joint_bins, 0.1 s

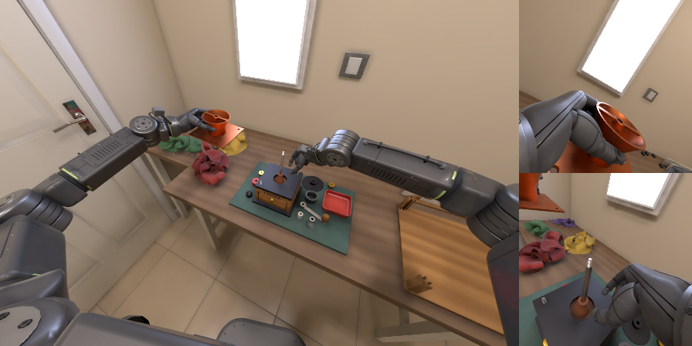R joints 84 35 -89 98 64 -49 70, 579 -15 167, -8 43 -90, 99 17 0, 16, tips 13 19 104, 13 58 105, 5 36 62, -8 33 55, -18 33 50. L joints 57 62 -52 86 142 -29 8, 626 250 291, 15 -96 -23, -98 -12 -15, 63, tips 11 1 105, 17 -81 106, 3 -67 106, -10 -72 102, -24 -84 88. Torso joints 698. Base. Camera 135 16 571, 70 12 -70, 18 -98 0

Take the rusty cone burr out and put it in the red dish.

128 126 128 127 127 128 129 55 128 128 128 128 128 128 128 128 128 128 128 128 128 128 128 128 128 128 128 128 128 128 153 128 128 128 128 128 128 128 128 128 128 128 128 128 128 128 128 128 128 128
